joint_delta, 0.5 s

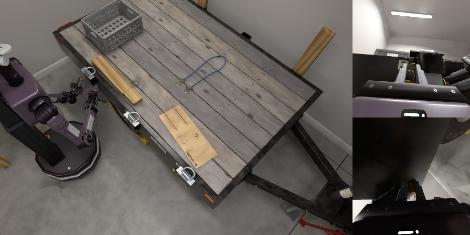R joints 12 30 -57 98 -3 -8 141, 468 74 639, 57 75 -32, -51 1 -86, 18. L joints -14 0 0 63 -15 89 -16, 416 203 660, 67 0 74, 1 -100 -1, 23. Torso joints 552. Base. Camera 120 -1176 2246, 35 33 -88, 73 -68 4

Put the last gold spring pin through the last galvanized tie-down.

R525490530511393431620482 L505501499489501505501477 B500500500
